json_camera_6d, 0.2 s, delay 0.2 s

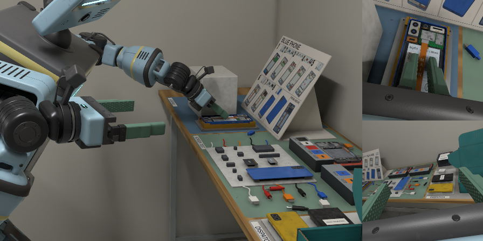R -68 -7 1038, 86 -6 50, 49 33 -81, 110. L 142 -21 2007, 74 58 33, 19 29 -94, 16. Base. Camera 585, 1 -96 -28
{"right": {"position": [-0.068, -0.007, 1.038], "rotation": [0.117, -0.941, -0.317, 0.488, 0.333, -0.807], "gripper": 0.110}, "left": {"position": [0.142, -0.021, 2.007], "rotation": [0.641, -0.760, -0.105, 0.190, 0.290, -0.938], "gripper": 0.016}, "base": [0.000, 0.000, 0.000]}

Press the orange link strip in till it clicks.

{"right": {"position": [-0.068, -0.007, 1.038], "rotation": [0.117, -0.941, -0.318, 0.489, 0.333, -0.806], "gripper": 0.110}, "left": {"position": [0.142, -0.028, 2.005], "rotation": [0.641, -0.761, -0.105, 0.190, 0.290, -0.938], "gripper": 0.016}, "base": [0.000, 0.000, 0.000]}
